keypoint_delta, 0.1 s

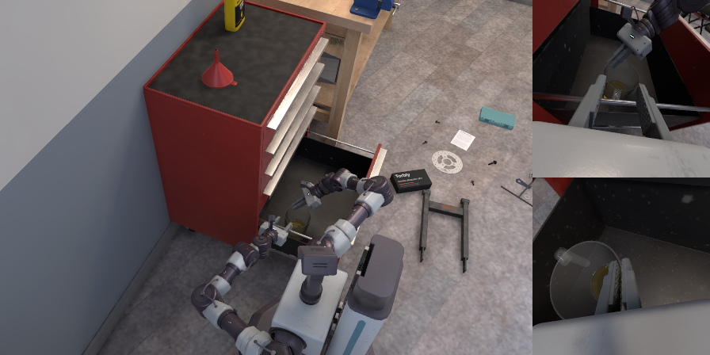R 195 1795 1275, -73 66 -17, -21 3 98, 6. L 149 1690 1129, 46 39 80, 86 0 -50, 48. Camera 2093, 3 78 63, 100 -4 0

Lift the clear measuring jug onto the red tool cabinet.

R499462505500496493502498482 L500500500
